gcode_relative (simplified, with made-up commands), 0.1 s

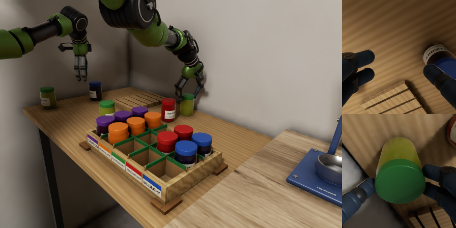R 731 -9 85, 6 16 -98, -94 34 0, 49, tips 0 -33 145, 12 34 147, -12 32 147. L 444 346 141, 0 -1 -100, 60 80 0, 56, tips 0 37 145, 12 -36 146, -12 -36 146. Base. Camera -4 -600 380, 68 63 -38, 70 -72 5

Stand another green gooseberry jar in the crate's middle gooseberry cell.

T1 G91 G1 X0.0 Y0.0 Z0.0 A0.0 B0.0 C0.0 S32.1
T1 M100 (thumb) 0.0 5.6 -2.5
T1 M100 (index) 0.0 -3.5 -1.0
T1 M100 (middle) 0.0 -4.4 -1.6
T2 G91 G1 X-13.1 Y8.4 Z-2.3 A0.1 B0.0 C3.9 S55.7
